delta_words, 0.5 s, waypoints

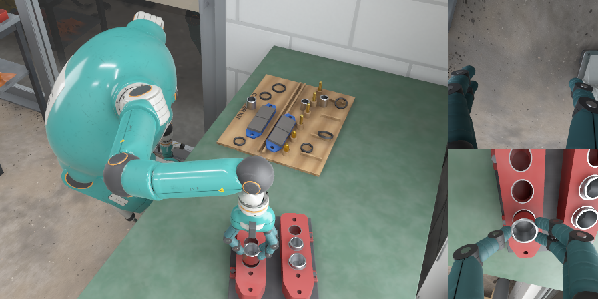R 56 870 617, 0 100 0, 100 0 -6, 29, tips 0 -24 145, 12 24 147, -12 22 146. L -270 1595 1611, 0 100 0, 7 0 -100, 126, tips 0 75 145, 12 -74 147, -12 -74 147. Base. Camera 1812, 0 68 73, 100 0 0

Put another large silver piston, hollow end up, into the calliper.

R down 7 tipnear 1 close 15t500517494i500485495m500488496 L right 0
